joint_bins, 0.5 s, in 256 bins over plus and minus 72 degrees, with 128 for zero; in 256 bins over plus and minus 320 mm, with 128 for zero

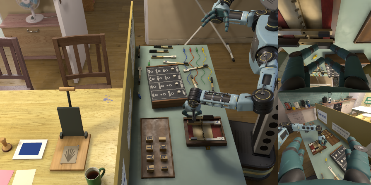R joints 80 18 -37 123 77 -77 118, 361 88 483, 29 87 -39, 94 -33 -4, 112, tips 19 -66 131, 19 66 131, -19 66 131, -19 -66 131. L joints 60 85 -71 99 108 -72 -161, 432 377 89, 6 -39 -92, 98 18 -1, 26, tips 19 20 131, 19 -22 131, -19 -7 127, -19 7 127. Torso joints 678. Base. Camera 417 1523 1264, 19 -72 -67, -97 -22 -4

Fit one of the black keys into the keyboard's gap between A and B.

128 128 128 128 128 128 128 255 128 128 128 128 128 128 128 128 128 128 128 128 127 127 127 126 130 129 127 26 128 128 128 128 128 128 128 128 128 128 128 128 128 128 128 128
